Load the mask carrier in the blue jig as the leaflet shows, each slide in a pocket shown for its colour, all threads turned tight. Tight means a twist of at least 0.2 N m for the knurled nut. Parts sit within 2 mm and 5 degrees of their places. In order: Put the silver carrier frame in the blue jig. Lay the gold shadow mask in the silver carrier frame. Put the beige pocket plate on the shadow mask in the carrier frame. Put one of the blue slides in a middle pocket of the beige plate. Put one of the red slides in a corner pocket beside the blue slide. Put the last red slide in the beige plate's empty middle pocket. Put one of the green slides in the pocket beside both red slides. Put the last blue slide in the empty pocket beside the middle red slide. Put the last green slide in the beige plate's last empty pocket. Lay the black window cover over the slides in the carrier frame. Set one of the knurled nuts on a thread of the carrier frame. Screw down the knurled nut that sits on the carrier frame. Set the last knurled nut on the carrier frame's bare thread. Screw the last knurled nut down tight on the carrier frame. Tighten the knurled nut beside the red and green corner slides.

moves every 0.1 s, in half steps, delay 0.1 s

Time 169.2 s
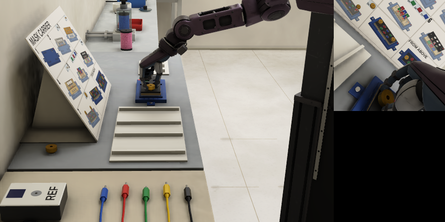C522 R487619586500600500400500498008t504524605i521553605m505537561r492535555l482533550e574555586

Rt509510497i495491498
Rt508511497
Rt503499500i498502500
Rt501496500i499504500
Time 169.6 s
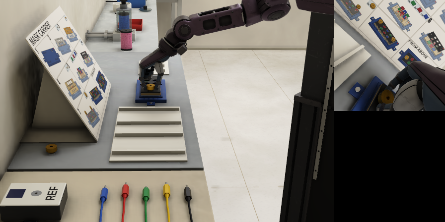C522 R487619586500600500400500498011t514523605i513556606m505537561r492535555l482533550e574555586

Rt500495500i499505500
Rt496496500i502504500
Rt490499500i509501500
Rt484504500i514496500
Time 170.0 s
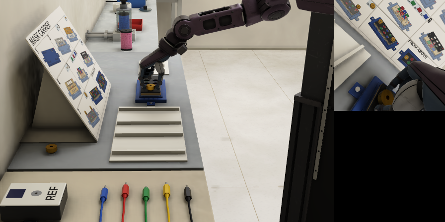C522 R487619586500600500400500498018t514518605i512560606m505537561r492535555l482533550e574555586

Rt485507500i514493500
Rt492509499i507492499
Rt502510499i500491498
Rt508512499i494489498
